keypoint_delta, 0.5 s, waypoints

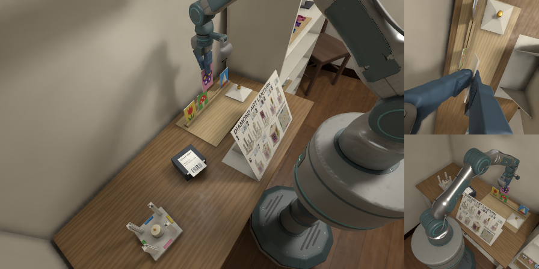R -25 537 766, 0 100 1, 79 1 -61, 2. Base. Camera 823, -7 80 59, 100 9 0

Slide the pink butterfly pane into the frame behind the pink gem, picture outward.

R445500307505500496497500501 B500500500
